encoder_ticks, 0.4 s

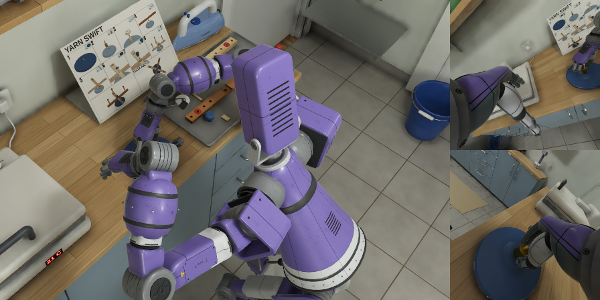R joints 122 32 -90 91 111 -59 -37, 518 5 68, 1 0 -100, -1 100 0, 34, tips 15 22 124, 24 71 125, 6 72 125, -10 40 65. L joints 152 73 -62 121 100 -109 50, 375 279 337, 0 0 -100, -100 0 0, 96, tips 15 12 123, 21 -106 124, 4 -106 125, -13 -107 122. Torso joints 349. Base. Camera -130 843 1465, 25 -55 -80, -86 -50 8
3440,2407,1020,3084,3315,1380,1624,34,15,22,124,24,71,125,6,72,125,-10,40,65,3783,2874,1339,3429,3184,805,2617,96,15,12,123,21,-106,124,4,-106,125,-13,-107,122,349,0,0,2048

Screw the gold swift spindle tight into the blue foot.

3396,2236,1100,2790,3430,1021,1089,34,14,22,124,24,71,125,6,72,125,-10,40,65,3784,2874,1340,3430,3185,803,2618,96,15,12,123,21,-106,124,4,-106,125,-13,-107,122,349,0,0,2048
